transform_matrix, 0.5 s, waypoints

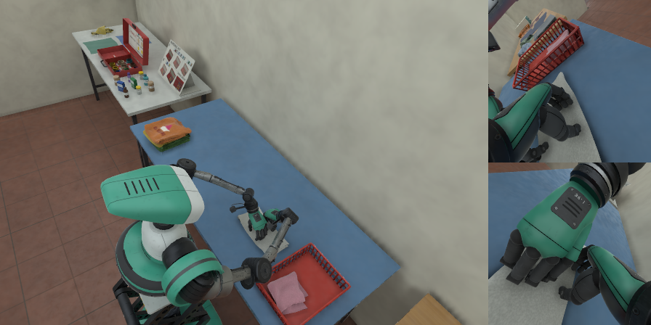R 573 6 25, 1 -1 -100, -1 100 -1, 44, tips 15 17 124, 21 76 125, 4 76 125, -13 77 122, -28 79 110. L 478 6 23, 0 2 -100, 0 100 2, 44, tips 15 -17 125, 21 -76 125, 4 -77 125, -13 -77 122, -27 -79 109. Base. Camera -141 -636 1395, 44 56 -70, 83 -56 7
right matrix: -1.000 -0.011 0.006 0.573 -0.011 1.000 -0.008 0.006 -0.006 -0.008 -1.000 0.025; gripper: 0.044; thumb: 0.015 0.017 0.124; index: 0.021 0.076 0.125; middle: 0.004 0.076 0.125; ring: -0.013 0.077 0.122; little: -0.028 0.079 0.110
left matrix: -1.000 0.003 0.001 0.478 0.003 1.000 0.017 0.006 -0.001 0.017 -1.000 0.023; gripper: 0.044; thumb: 0.015 -0.017 0.125; index: 0.021 -0.076 0.125; middle: 0.004 -0.077 0.125; ring: -0.013 -0.077 0.122; little: -0.027 -0.079 0.109
base: 0.000 0.000 0.000

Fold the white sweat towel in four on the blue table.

right matrix: -1.000 -0.012 0.006 0.573 -0.012 1.000 -0.008 0.007 -0.006 -0.008 -1.000 0.016
left matrix: -1.000 0.003 0.001 0.479 0.003 1.000 0.017 0.007 -0.001 0.017 -1.000 0.016; middle: 0.003 -0.076 0.126; little: -0.027 -0.079 0.110
